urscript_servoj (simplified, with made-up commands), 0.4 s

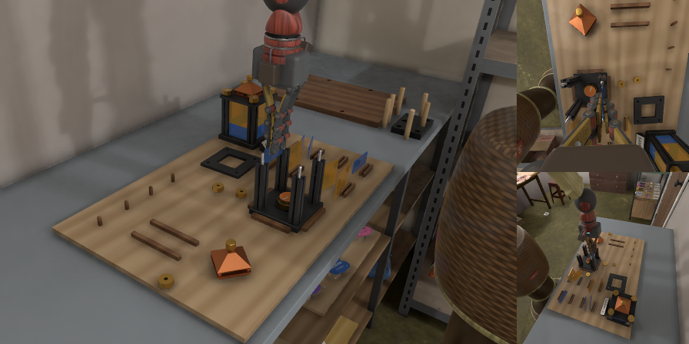R joints -29 12 38 97 0 32 -70, 474 248 156, 0 0 -100, 99 16 0, 2. Torso joints 321. Camera -21 871 546, 56 -66 -50, -74 -67 5
servoj([-0.5065, 0.2156, 0.6597, 1.6985, 0.0045, 0.5631, -1.2252])
rq_move(252)
set_torso([0.321])

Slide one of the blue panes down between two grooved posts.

servoj([-0.5064, 0.2990, 0.7031, 1.6614, 0.0049, 0.4730, -1.2259])
rq_move(255)
